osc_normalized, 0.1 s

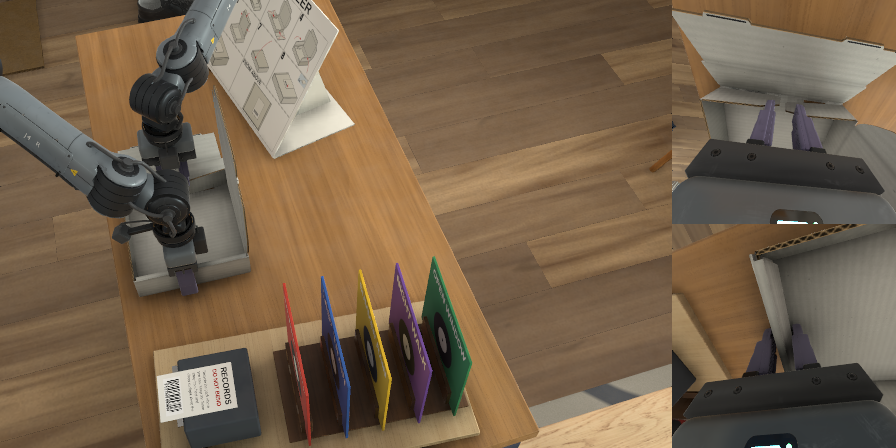R 384 -207 18, 10 -5 -99, -89 44 -11, 26. L 202 -106 51, 0 -1 -100, 46 89 -1, 27. Base. Camera 1112 -497 1181, -45 39 -80, 65 76 1

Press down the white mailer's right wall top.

[-0.005, 0.001, 0.077, 0.039, 0.066, 0.000, 0.45, 0.000, 0.000, 0.000, 0.000, 0.000, 0.000, 0.27, 0.000, 0.000, 0.000]
